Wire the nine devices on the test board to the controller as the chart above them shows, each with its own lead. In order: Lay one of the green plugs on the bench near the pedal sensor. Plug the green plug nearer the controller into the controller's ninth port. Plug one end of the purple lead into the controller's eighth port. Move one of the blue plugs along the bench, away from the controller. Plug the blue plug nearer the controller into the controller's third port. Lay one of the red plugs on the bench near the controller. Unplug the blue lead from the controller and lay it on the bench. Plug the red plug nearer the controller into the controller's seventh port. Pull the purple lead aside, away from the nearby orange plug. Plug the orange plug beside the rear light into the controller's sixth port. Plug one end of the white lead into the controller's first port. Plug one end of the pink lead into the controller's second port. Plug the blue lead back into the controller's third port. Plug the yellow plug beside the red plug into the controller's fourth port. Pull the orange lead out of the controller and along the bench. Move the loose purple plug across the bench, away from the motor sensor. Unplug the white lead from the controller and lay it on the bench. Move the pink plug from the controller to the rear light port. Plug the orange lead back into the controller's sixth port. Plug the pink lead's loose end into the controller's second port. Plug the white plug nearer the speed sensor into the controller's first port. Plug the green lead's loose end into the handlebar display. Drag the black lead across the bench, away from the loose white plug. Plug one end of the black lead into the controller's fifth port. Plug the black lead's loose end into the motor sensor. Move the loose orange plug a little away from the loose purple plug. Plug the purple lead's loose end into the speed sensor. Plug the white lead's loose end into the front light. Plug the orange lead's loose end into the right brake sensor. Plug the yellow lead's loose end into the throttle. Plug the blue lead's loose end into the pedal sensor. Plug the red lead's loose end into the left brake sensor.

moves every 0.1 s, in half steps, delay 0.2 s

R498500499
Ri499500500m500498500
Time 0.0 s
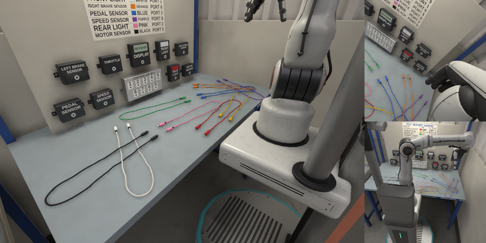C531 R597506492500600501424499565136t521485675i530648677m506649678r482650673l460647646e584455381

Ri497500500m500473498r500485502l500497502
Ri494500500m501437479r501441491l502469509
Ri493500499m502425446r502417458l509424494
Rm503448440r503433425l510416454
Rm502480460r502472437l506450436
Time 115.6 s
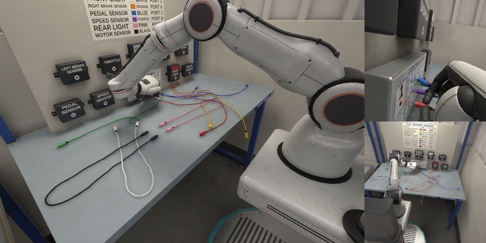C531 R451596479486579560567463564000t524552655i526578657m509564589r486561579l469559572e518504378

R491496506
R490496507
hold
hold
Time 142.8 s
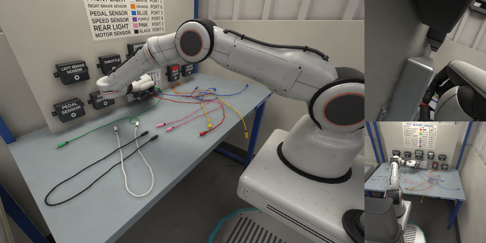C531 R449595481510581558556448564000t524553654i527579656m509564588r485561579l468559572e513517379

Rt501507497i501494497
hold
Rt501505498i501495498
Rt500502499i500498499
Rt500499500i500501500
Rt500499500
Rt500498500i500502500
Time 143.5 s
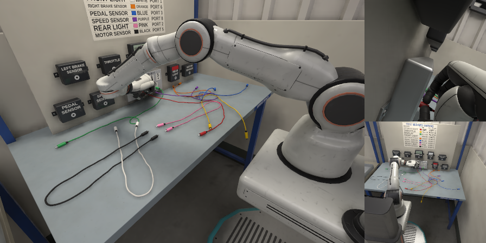C531 R449595481510581558556448564000t524552654i526579656m509564588r485561579l468559572e513517379

Rt500497500i500503500
Rt500494500i499507500m500499503r500499502l500499502
Rt500496500m500499508
Rm500499508r500497508l501497507
Rm500500509r500498506l501499504
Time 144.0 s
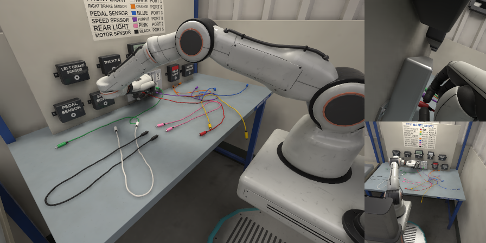C531 R449595481510581558556448564004t524548654i526584656m509564589r485561580l468559572e513517379

R501496498m500500508r501497506l502498507
R502486491m500500503r501498505l501499506
R501474481t500498500i499502500m499500503
R503464472m499500503r500500503
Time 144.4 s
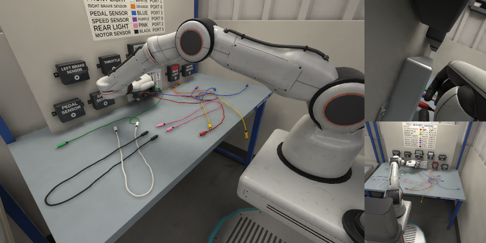C531 R449595481510581558556448564008t524546654i525587656m509562601r486557587l469556579e513517379

R504462471i500502500r499501502l501500501
R503476482498500499500r499501502l501500501
R502492494m500500501r500501502
hold
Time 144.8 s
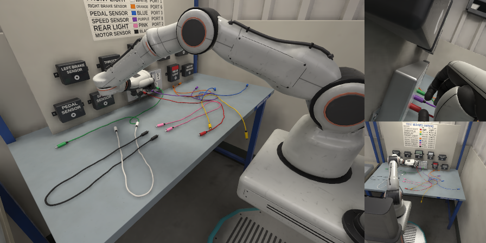C531 R449588476509581558556448564010t524544654i525590657m509562605r486556592l469555584e514510376

hold
R508478489t500498501i499502500
R519458481500502503500
R552448491496514515500t500498500
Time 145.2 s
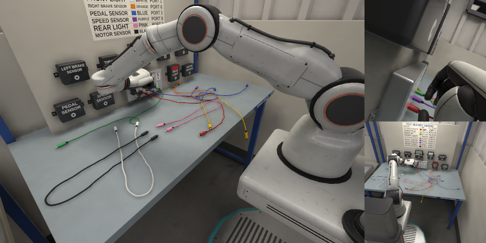C531 R449588475510581557556448565011t524544654i525590657m509562605r486557594l470555585e514510376

R585458513493528527500
R603482539491534533500
R607508554491534533500
R607522564491534533500
